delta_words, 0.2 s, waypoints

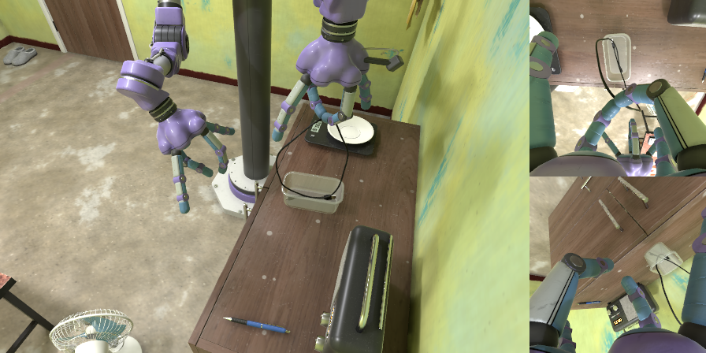R -130 610 599, 52 84 -15, 81 -54 -24, 25, tips 0 -22 179, 143 0 160, 0 22 179, -146 0 157. L 128 436 583, 0 100 0, 48 0 -88, 0, tips 0 7 164, 115 0 177, 0 -8 165, -116 0 177. Camera 720, 0 73 69, 100 0 0

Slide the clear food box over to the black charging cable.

R right 0 open 1t500500500i503500497m500500500r500500500 L down 2 ccw 15 open 1t500491492i500500500m501514489r500500500
